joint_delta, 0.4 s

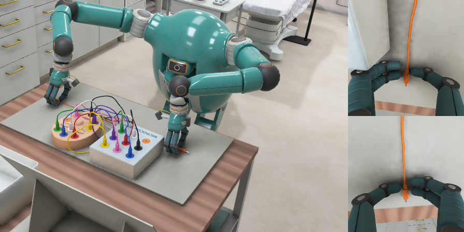R joints 113 77 -86 96 94 -82 41, 559 -305 12, 9 -9 -99, 99 7 9, 17, tips 0 -18 128, 12 17 131, -12 17 131. L joints 114 66 -83 95 -88 87 -125, 563 223 12, 8 11 -99, -100 -1 -8, 17, tips 0 18 129, 12 -17 130, -12 -17 131. Torso joints 393. Base. Camera 1681 721 912, -77 -36 -53, -47 88 9

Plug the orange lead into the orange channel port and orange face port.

R494495499496497506500492t500504501i500496501m500494500 L494497498496496494498492t500496500i500505500m500505499 B500500500
